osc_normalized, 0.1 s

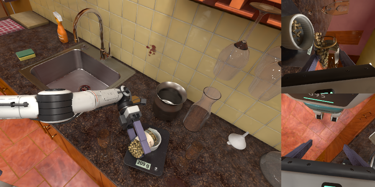R 300 54 304, 0 0 -100, 0 100 0, 128. L 621 290 106, 47 -85 -23, 22 -14 97, 70. Camera 565 48 677, 3 69 -73, 99 9 12

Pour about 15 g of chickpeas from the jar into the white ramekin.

[0.000, 0.000, 0.000, 0.000, 0.000, 0.000, -1.00, 0.000, 0.000, 0.000, 0.000, 0.000, 0.000, -0.03]
